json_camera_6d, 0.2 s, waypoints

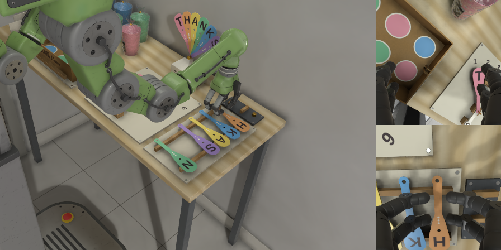R 107 -53 1330, -9 73 68, 69 -44 57, 21, tips 18 -19 130, 18 18 130, -18 18 131, -18 -19 131. L -319 -280 1368, 12 59 80, 99 -1 -15, 126, tips 18 74 147, 18 -74 147, -18 -74 147, -18 74 147. Base. Camera 1671, 9 -73 -68
{"right": {"position": [0.107, -0.053, 1.330], "rotation": [-0.716, -0.523, 0.463, 0.692, -0.445, 0.568], "gripper": 0.021, "thumb": [0.018, -0.019, 0.130], "index": [0.018, 0.018, 0.130], "middle": [-0.018, 0.018, 0.131], "ring": [-0.018, -0.019, 0.131]}, "left": {"position": [-0.319, -0.280, 1.368], "rotation": [0.084, -0.809, 0.582, 0.989, -0.006, -0.150], "gripper": 0.126, "thumb": [0.018, 0.074, 0.147], "index": [0.018, -0.074, 0.147], "middle": [-0.018, -0.074, 0.147], "ring": [-0.018, 0.074, 0.147]}, "base": [0.000, 0.000, 0.000]}

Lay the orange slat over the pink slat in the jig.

{"right": {"position": [0.106, -0.048, 1.335], "rotation": [-0.716, -0.523, 0.463, 0.693, -0.444, 0.568], "gripper": 0.021, "thumb": [0.018, -0.019, 0.130], "index": [0.018, 0.018, 0.130], "middle": [-0.018, 0.018, 0.131], "ring": [-0.018, -0.019, 0.131]}, "left": {"position": [-0.319, -0.280, 1.368], "rotation": [0.084, -0.809, 0.582, 0.989, -0.006, -0.150], "gripper": 0.126, "thumb": [0.018, 0.074, 0.147], "index": [0.018, -0.074, 0.147], "middle": [-0.018, -0.074, 0.147], "ring": [-0.018, 0.074, 0.147]}, "base": [0.000, 0.000, 0.000]}
